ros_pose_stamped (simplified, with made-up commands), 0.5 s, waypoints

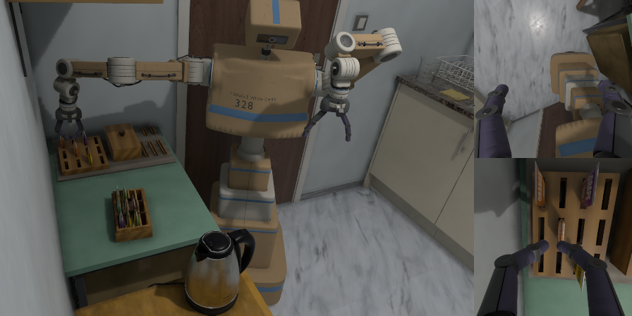R 148 -745 117, -15 -13 -98, -44 90 -5, 10, tips 0 -14 146, 0 13 146. L 352 209 339, 0 0 -100, 0 -100 0, 126, tips 0 75 146, 0 -74 147. Base. Camera 1469 -153 937, -84 5 -54, 0 99 10
right_pose: {position: {x: 0.1477, y: -0.7450, z: 0.1171}, orientation: {x: 0.221, y: -0.970, z: 0.047, w: 0.087}}
right_gripper: {position: 0.0103}
right_thumb: {thumb_x: 0.0000, thumb_y: -0.0139, thumb_z: 0.1456}
right_index: {index_x: 0.0000, index_y: 0.0130, index_z: 0.1463}
left_pose: {position: {x: 0.3519, y: 0.2086, z: 0.3386}, orientation: {x: -1.000, y: 0.000, z: 0.001, w: 0.000}}
left_gripper: {position: 0.1261}
left_thumb: {thumb_x: 0.0000, thumb_y: 0.0746, thumb_z: 0.1460}
left_index: {index_x: 0.0000, index_y: -0.0740, index_z: 0.1466}
base: {forward: 0.0000, left: 0.0000, turn_left: 0.000}

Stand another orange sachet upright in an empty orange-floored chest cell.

right_pose: {position: {x: 0.0810, y: -0.8126, z: 0.1168}, orientation: {x: 0.231, y: -0.967, z: 0.057, w: 0.093}}
right_gripper: {position: 0.0104}
right_thumb: {thumb_x: 0.0000, thumb_y: -0.0140, thumb_z: 0.1456}
right_index: {index_x: 0.0000, index_y: 0.0131, index_z: 0.1463}
left_pose: {position: {x: 0.3519, y: 0.2085, z: 0.3387}, orientation: {x: -1.000, y: 0.000, z: 0.001, w: 0.000}}
base: {forward: -0.0001, left: -0.0001, turn_left: 0.000}
